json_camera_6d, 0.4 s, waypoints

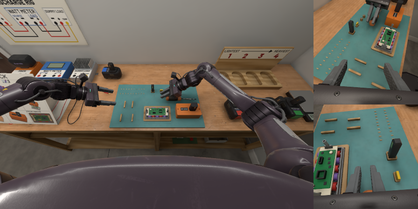R 35 -61 718, -75 35 56, 0 -85 53, 18. L -233 -38 597, 74 9 67, 35 80 -49, 73. Base. Head 0 58. Camera 1528, 0 -53 -85
{"right": {"position": [0.035, -0.061, 0.718], "rotation": [-0.661, -0.396, -0.638, -0.005, -0.847, 0.531], "gripper": 0.018}, "left": {"position": [-0.233, -0.038, 0.597], "rotation": [0.577, -0.596, -0.558, 0.347, 0.798, -0.494], "gripper": 0.073}, "base": [0.000, 0.000, 0.000], "head": [-0.003, 1.012]}

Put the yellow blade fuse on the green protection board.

{"right": {"position": [0.043, -0.117, 0.768], "rotation": [-0.695, -0.379, -0.611, 0.002, -0.851, 0.526], "gripper": 0.018}, "left": {"position": [-0.234, -0.038, 0.596], "rotation": [0.577, -0.596, -0.559, 0.347, 0.798, -0.493], "gripper": 0.073}, "base": [0.000, 0.000, 0.000], "head": [-0.006, 1.011]}
